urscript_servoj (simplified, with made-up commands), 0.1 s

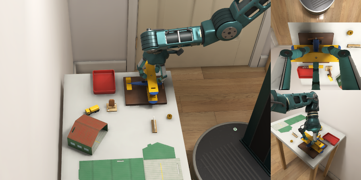R joints 21 32 53 -35 -106 -61, 459 -211 95, 0 0 -100, 80 60 0, 44, tips 0 -29 151, 25 14 151, -29 17 152. Torso joints 822. Base. Camera 1143 824 1362, -34 -58 -74, -88 47 4
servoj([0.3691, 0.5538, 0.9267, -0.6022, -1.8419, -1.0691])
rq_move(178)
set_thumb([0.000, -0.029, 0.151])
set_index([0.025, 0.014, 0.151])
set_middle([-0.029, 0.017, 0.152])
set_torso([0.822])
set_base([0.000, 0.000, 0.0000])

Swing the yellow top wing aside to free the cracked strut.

servoj([0.3673, 0.5447, 0.9542, -0.6126, -1.8433, -1.1007])
rq_move(204)
set_thumb([0.000, -0.025, 0.150])
set_index([0.018, 0.010, 0.148])
set_middle([-0.019, 0.011, 0.149])
